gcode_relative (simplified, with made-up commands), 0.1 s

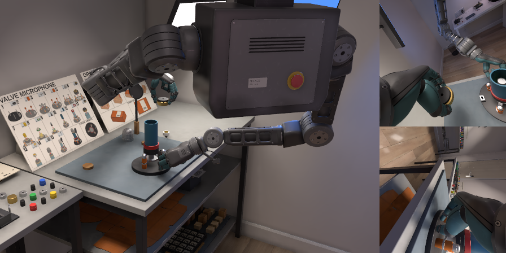R 358 168 37, 67 40 -62, -50 87 2, 5, tips 14 32 124, 15 60 126, 6 44 74, -10 40 66. L 545 125 233, 0 1 -100, 38 92 1, 41, tips 15 -17 124, 24 -73 126, 6 -73 125, -10 -43 56. Base. Camera -975 498 738, 89 -28 -37, -29 -96 3

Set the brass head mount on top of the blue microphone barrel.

T1 G91 G1 X0.0 Y0.0 Z0.0 A0.0 B0.0 C0.0 S5.2
T1 M100 (thumb) 1.0 -0.2 0.6
T2 G91 G1 X-19.4 Y12.0 Z0.6 A0.0 B-0.1 C-3.5 S26.3
